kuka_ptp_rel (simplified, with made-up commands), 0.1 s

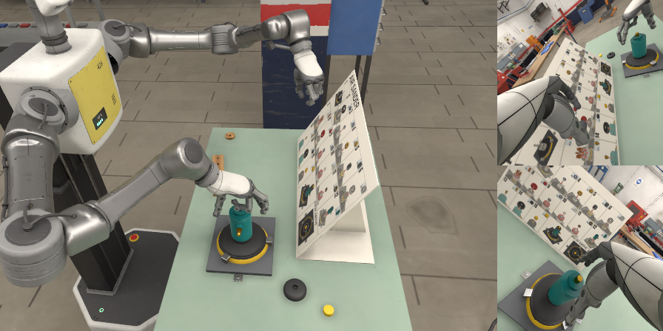R joints 56 77 -67 135 42 -64 72, 577 -250 158, 2 2 -100, 98 18 3, 104, tips 9 -10 133, 26 112 135, 7 112 136, -11 44 71. L joints 65 44 -37 92 79 -79 -5, 731 137 254, 0 0 -100, -54 84 0, 15, tips 16 -29 122, 18 -72 124, 7 -47 80, -11 -44 71. Torso joints 778. Base. Camera 729 -917 910, -13 74 -66, 99 14 -4

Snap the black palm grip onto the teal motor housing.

R: PTP_REL {A1 0.92, A2 0.52, A3 0.56, A4 0.37, A5 1.56, A6 -0.40, A7 -0.34}
R: GRIP(91.7)
R: SET_thumb({thumb_x 0.6, thumb_y 3.4, thumb_z 0.0})
R: SET_index({index_x -0.1, index_y -3.5, index_z 0.3})
R: SET_middle({middle_x 0.2, middle_y -3.8, middle_z 0.0})
L: GRIP(14.4)
